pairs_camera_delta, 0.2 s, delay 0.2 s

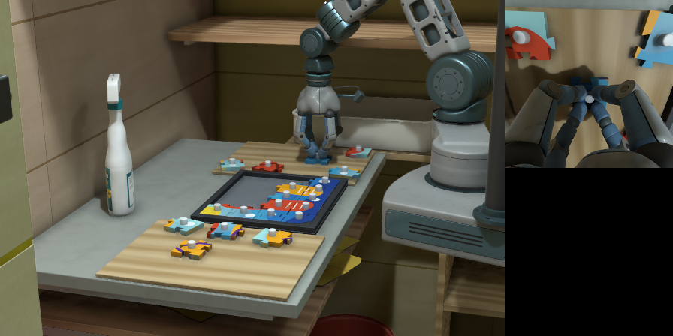R 160 -47 2041, 2 95 30, -88 16 -45, 17, tips 0 -18 157, 18 0 158, 0 18 157, -17 0 157. Base. Camera 614, -2 -95 -30

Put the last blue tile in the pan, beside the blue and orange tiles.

position x=+1 y=+2 z=+0 grip=+7 thumb thumb_x=+0 thumb_y=-4 thumb_z=+0 index index_x=+3 index_y=+0 index_z=+0 middle middle_x=+0 middle_y=+3 middle_z=+0 ring ring_x=-4 ring_y=+0 ring_z=+0 | base forward=+0 left=+0 turn_left=+0.0
